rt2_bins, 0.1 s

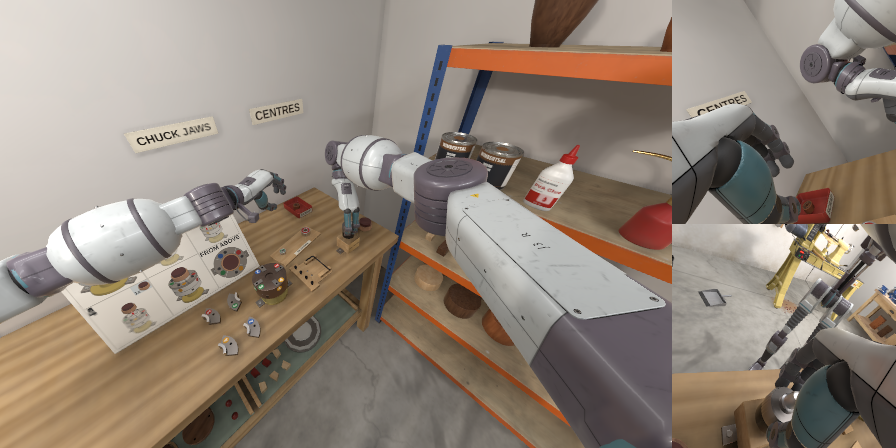R 779 -28 109, -1 0 -100, -99 -14 1, 41, tips 21 27 153, 34 89 154, 8 89 154. L 779 222 221, 54 -18 -82, -78 25 -57, 36, tips 21 -30 153, 34 -87 154, 8 -87 154. Base. Head 2 40. Camera 155 3 643, 76 2 -65, 3 -100 0

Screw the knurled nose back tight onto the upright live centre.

0 128 128 128 128 126 91 199 127 126 130 128 129 129 128 128 128 128 128 128 128 128 128 177 128 128 128 128 128 128 128 128 128 128 128 128 128 128
